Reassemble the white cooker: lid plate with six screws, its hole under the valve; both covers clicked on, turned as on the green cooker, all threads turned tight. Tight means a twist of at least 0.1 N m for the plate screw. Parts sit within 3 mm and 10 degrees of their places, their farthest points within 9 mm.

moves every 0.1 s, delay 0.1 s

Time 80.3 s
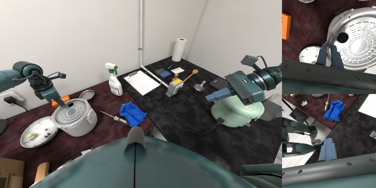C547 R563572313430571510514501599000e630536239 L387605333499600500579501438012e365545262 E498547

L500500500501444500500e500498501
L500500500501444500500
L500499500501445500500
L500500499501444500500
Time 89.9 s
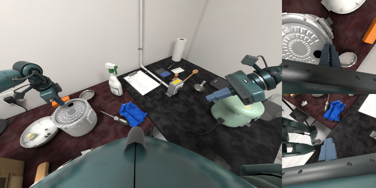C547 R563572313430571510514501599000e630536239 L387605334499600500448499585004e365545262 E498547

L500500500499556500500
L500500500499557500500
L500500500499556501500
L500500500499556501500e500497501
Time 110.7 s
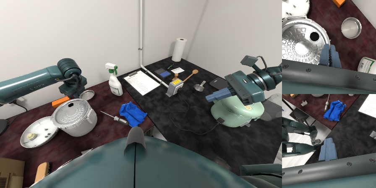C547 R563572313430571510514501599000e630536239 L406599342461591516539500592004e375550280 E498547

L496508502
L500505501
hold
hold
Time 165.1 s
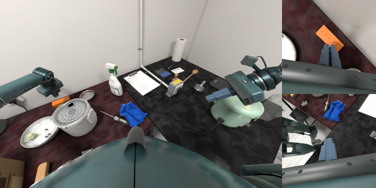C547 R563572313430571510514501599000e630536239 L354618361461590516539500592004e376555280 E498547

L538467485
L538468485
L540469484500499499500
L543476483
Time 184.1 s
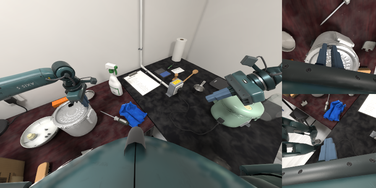C547 R563572313430571510514501599000e630536239 L422605332500600500528500404012e372544277 E498547

L500500500501444500500
L500500500501444500500
L500500500501445500500
L500500500500444500500e500500500
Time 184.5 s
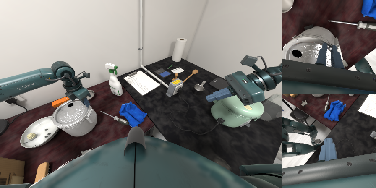C547 R563572313430571510514501599000e630536239 L422605332500600500590500456012e372546276 E498547

L500500500500445499500
L500500501501444500500
L500500500501444500500
L501500500500444500500e500498501
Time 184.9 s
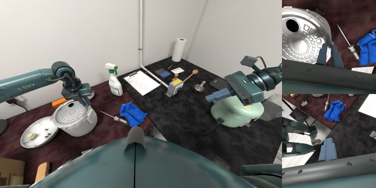C547 R563573313430571510514501599000e630536239 L422606332500600500593500537012e372546276 E498547

L500501500500444500500
L500500500500443500500
L500500500500444500500
L500500500501445500500
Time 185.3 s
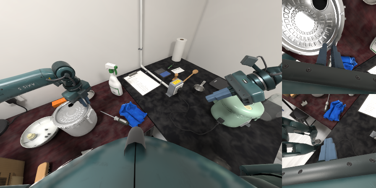C547 R563572313430571510514501599000e630536239 L422605332500600500534500594012e372546276 E498547

L500500500501444500500
L500500500500448500500
L500500500500467500500
hold
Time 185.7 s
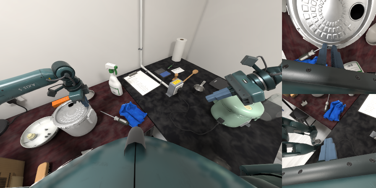C547 R563572313430571510514501599000e630536239 L422605332500600500456500590012e372548276 E498547

hold
L500500500500500500500
hold
L500500500500500500488
hold
L501500499500504500500
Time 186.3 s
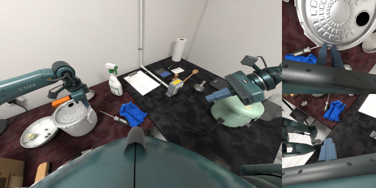C547 R563572313430571510514501599000e630536239 L422605332500600500446500584012e372548276 E498547

L500500499500523500500e499497499
L500500499500544500500
L500500499499555500500
L500500499499557500500
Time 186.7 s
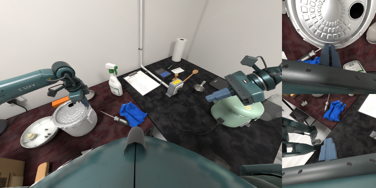C547 R563572313430571510514501599000e630536238 L422606332500600500476500597004e372547276 E498547

L500500499499556500500e500496501
L500500499499555500500
L500500499499557500500
L500500500500557500500
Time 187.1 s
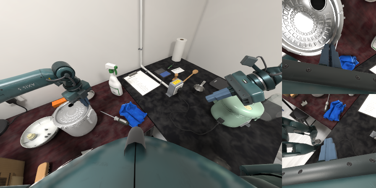C547 R563572313430571510514501599000e630536238 L422606332501600500557500582004e372546276 E498547

L499500500500556500500
L499500500500556501500
L499500499500555501500e499496499
L499500499500556501500
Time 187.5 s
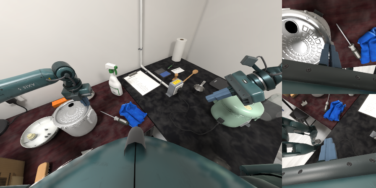C547 R563572313430571510514501599000e630536239 L422606332501600500599499512004e372546276 E498547

L499500500499556500500
L498500500499555501500
L498500500500556501500
L498500500500557501500
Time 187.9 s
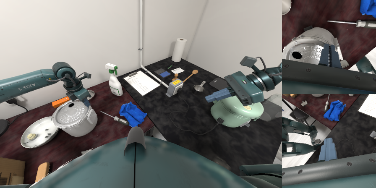C547 R563573313430571510514501599000e630536239 L422606332501600500576499435004e372546277 E498547

L498500500499556501500
L498500500499556501500e499495500
L498500500500556500500
L498500501500556500500
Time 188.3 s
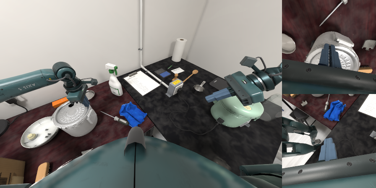C547 R563573313430571510514501599000e630536239 L422606332500600500503500400004e372545277 E498547

L498500501500555501500
L498500501500556501500
L498500501500556501500
L498500501500556501500
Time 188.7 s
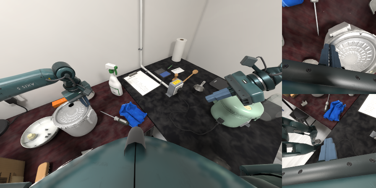C547 R563573313430571510514501599000e630536239 L422606332501600499427500431004e371544277 E498547

L498500501500556501500
L499500501500556501500e500496501
L499499501500556501500
L498499501500552501510
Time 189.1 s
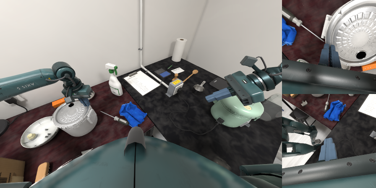C547 R563573313430571510514501599000e630536239 L422606332501600499400501508004e372544277 E498547

L499499501500533500508
L500500500500513500500
L500500500
L500500500500496500500
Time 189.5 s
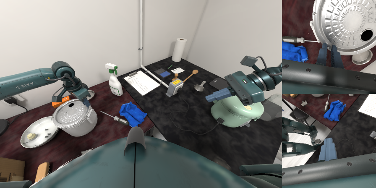C547 R563572313430571510514501599000e630536239 L422606332501600500417501555012e372543277 E498547

L500500500500476500500
L500500500500456500500
L500500500501446500500e500499500
L500500500501444500500
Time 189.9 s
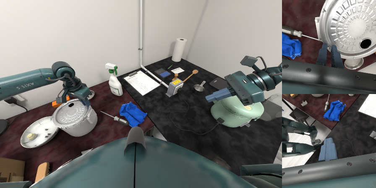C547 R563573313430571510514501599000e630536239 L422606332500600500403501524012e372544277 E498547

L500500500500445500500
L500500500500444500500
L500500500501444500500
L500500500501444500500e500499500
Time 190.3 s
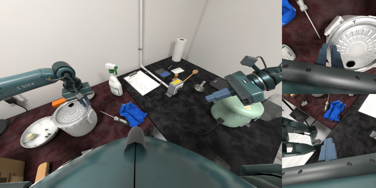C547 R563572313430571510514501599000e630536239 L422606332500600500417500445012e372544277 E498547

L500500500500444499500
L500500500500444499500
L500501500500444500500
L500500500501445500500
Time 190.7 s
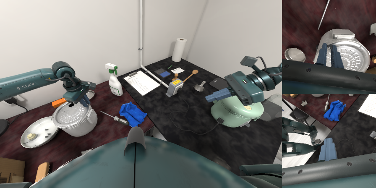C547 R563573313430571510514501599000e630536239 L422606332501600499486500401012e372545276 E498547

L500500500501445500500
L500500500500444500500e499499499
L500500500500444500500
L500500500501444500500
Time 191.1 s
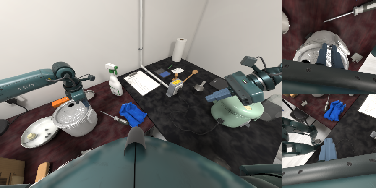C547 R563573313430571510514501599000e630536239 L422606332500600500564499423012e372545276 E498547

L500500500501445500500
L500500500500445500500
L500500500500443500500e501499502
L500500500500444500500
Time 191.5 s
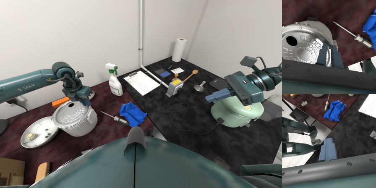C547 R563573313430571510514501599000e630536239 L422606332500600500600500496012e372547276 E498547

L500499500501444500500
L500500500501444500500
L500500500501445500500
L500500500500444499500
